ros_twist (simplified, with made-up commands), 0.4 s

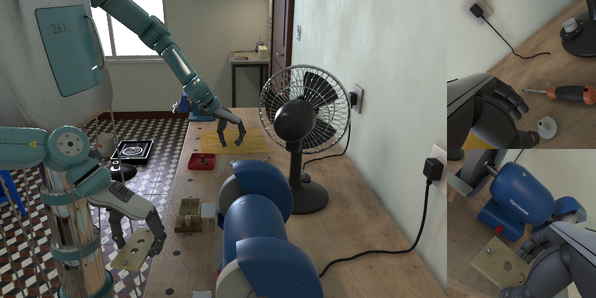R 355 -297 136, 0 0 -100, 100 -5 0, 49, tips 15 13 125, 21 76 125, 4 77 125. L 437 332 85, 1 0 -100, -92 -40 -1, 31, tips 15 -24 125, 21 -70 126, 4 -69 125. Base. Camera 616 -815 577, -16 90 -41, 99 17 -2

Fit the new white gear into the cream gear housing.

right_twist: {linear: {x: 0.000, y: 0.000, z: 0.000}, angular: {x: 0.00, y: 0.00, z: 0.00}}
right_gripper: {position: 0.035}
right_thumb: {thumb_x: 0.000, thumb_y: 0.000, thumb_z: 0.000}
right_index: {index_x: 0.000, index_y: 0.000, index_z: 0.000}
right_middle: {middle_x: 0.000, middle_y: 0.000, middle_z: 0.000}
left_twist: {linear: {x: 0.027, y: 0.002, z: -0.052}, angular: {x: 0.00, y: 0.03, z: -0.03}}
left_gripper: {position: 0.031}
left_thumb: {thumb_x: 0.000, thumb_y: 0.000, thumb_z: 0.000}
left_index: {index_x: 0.000, index_y: 0.000, index_z: 0.000}
left_middle: {middle_x: 0.000, middle_y: 0.000, middle_z: 0.000}
cmd_vel: {linear: {x: 0.000, y: 0.000}, angular: {z: 0.000}}
